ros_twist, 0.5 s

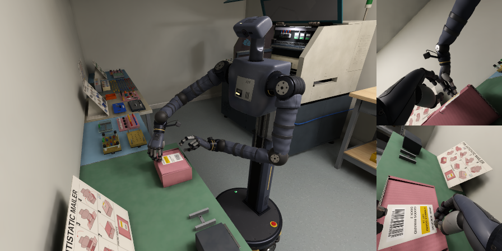R 599 -107 952, 4 4 -100, 70 71 5, 3, tips 13 38 124, 21 56 125, 4 56 125, -12 57 121, -28 59 109. L 457 -82 971, 91 -18 -37, -34 18 -92, 29, tips 13 -42 122, 21 -86 125, 4 -87 125, -10 -41 66, -22 -39 59. Base. Camera 931 778 1613, -45 -77 -45, -85 52 -5

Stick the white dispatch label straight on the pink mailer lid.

right_twist: {linear: {x: 0.000, y: 0.000, z: 0.000}, angular: {x: 0.00, y: 0.00, z: 0.00}}
right_gripper: {position: 0.007}
right_thumb: {thumb_x: 0.005, thumb_y: -0.001, thumb_z: 0.000}
right_index: {index_x: 0.000, index_y: 0.000, index_z: 0.000}
right_middle: {middle_x: 0.000, middle_y: 0.000, middle_z: 0.000}
right_ring: {ring_x: 0.000, ring_y: 0.000, ring_z: 0.000}
right_little: {little_x: 0.000, little_y: 0.000, little_z: 0.000}
left_twist: {linear: {x: -0.044, y: 0.015, z: -0.086}, angular: {x: -0.05, y: 0.41, z: 0.09}}
left_gripper: {position: 0.029}
left_thumb: {thumb_x: 0.000, thumb_y: 0.000, thumb_z: 0.000}
left_index: {index_x: 0.000, index_y: 0.000, index_z: 0.000}
left_middle: {middle_x: 0.000, middle_y: 0.000, middle_z: 0.000}
left_ring: {ring_x: 0.000, ring_y: 0.000, ring_z: 0.000}
left_little: {little_x: 0.000, little_y: 0.000, little_z: 0.000}
cmd_vel: {linear: {x: 0.000, y: 0.000}, angular: {z: 0.000}}
